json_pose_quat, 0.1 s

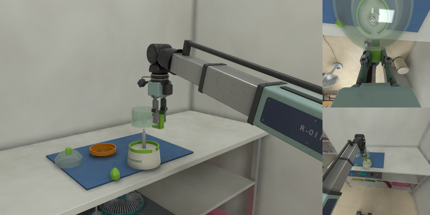R 771 -91 196, 0 0 -100, 10 -99 0, 21. Base. Camera 61 571 446, 71 -67 -21, -68 -73 1
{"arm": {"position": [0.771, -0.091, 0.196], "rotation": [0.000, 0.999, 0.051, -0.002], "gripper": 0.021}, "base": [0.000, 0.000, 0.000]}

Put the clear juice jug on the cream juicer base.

{"arm": {"position": [0.765, -0.083, 0.190], "rotation": [-0.001, 0.999, 0.048, -0.002], "gripper": 0.000}}
